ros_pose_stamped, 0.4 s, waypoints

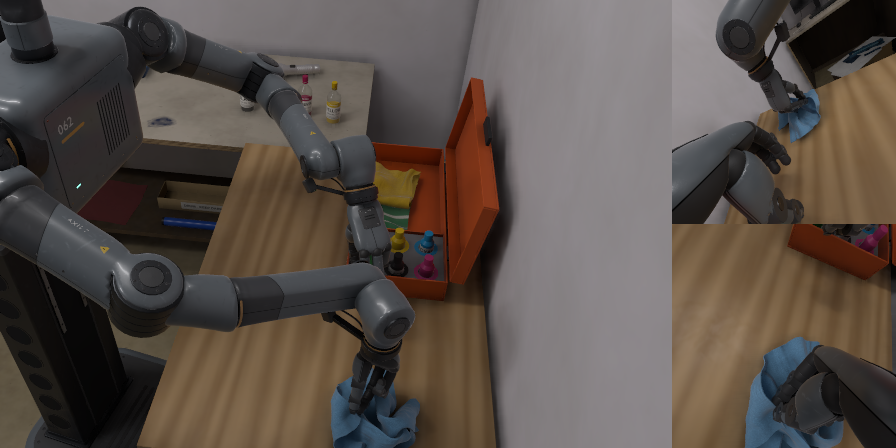R 636 -133 50, -13 -60 -79, 17 77 -61, 0, tips 15 40 124, 24 52 125, 6 46 124, -13 40 61. L 573 105 123, 0 0 -100, -63 77 0, 43, tips 16 -17 124, 26 -77 125, 6 -77 125, -13 -40 67. Base. Camera 749 -743 1027, -19 71 -67, 95 30 4
right_pose: {position: {x: 0.6359, y: -0.1327, z: 0.0499}, orientation: {x: -0.102, y: -0.941, z: 0.321, w: 0.037}}
right_gripper: {position: 0.0000}
right_thumb: {thumb_x: 0.0151, thumb_y: 0.0399, thumb_z: 0.1239}
right_index: {index_x: 0.0239, index_y: 0.0516, index_z: 0.1253}
right_middle: {middle_x: 0.0056, middle_y: 0.0462, middle_z: 0.1238}
right_ring: {ring_x: -0.0132, ring_y: 0.0404, ring_z: 0.0613}
left_pose: {position: {x: 0.5734, y: 0.1054, z: 0.1231}, orientation: {x: -0.336, y: 0.942, z: -0.001, w: 0.001}}
left_gripper: {position: 0.0435}
left_thumb: {thumb_x: 0.0164, thumb_y: -0.0170, thumb_z: 0.1237}
left_index: {index_x: 0.0263, index_y: -0.0772, index_z: 0.1247}
left_middle: {middle_x: 0.0056, middle_y: -0.0768, middle_z: 0.1249}
left_ring: {ring_x: -0.0131, ring_y: -0.0402, ring_z: 0.0666}
base: {forward: 0.0000, left: 0.0000, turn_left: 0.000}

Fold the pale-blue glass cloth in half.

right_pose: {position: {x: 0.6267, y: -0.1367, z: 0.0644}, orientation: {x: -0.155, y: -0.948, z: 0.276, w: 0.044}}
right_thumb: {thumb_x: 0.0185, thumb_y: 0.0585, thumb_z: 0.1168}
right_index: {index_x: 0.0229, index_y: 0.0393, index_z: 0.1205}
right_middle: {middle_x: 0.0056, middle_y: 0.0402, middle_z: 0.1199}
right_ring: {ring_x: -0.0133, ring_y: 0.0414, ring_z: 0.0569}
left_gripper: {position: 0.0436}
left_thumb: {thumb_x: 0.0165, thumb_y: -0.0173, thumb_z: 0.1237}
left_index: {index_x: 0.0260, index_y: -0.0769, index_z: 0.1253}
left_middle: {middle_x: 0.0056, middle_y: -0.0762, middle_z: 0.1249}
left_ring: {ring_x: -0.0132, ring_y: -0.0398, ring_z: 0.0669}
base: {forward: -0.0001, left: 0.0000, turn_left: 0.000}
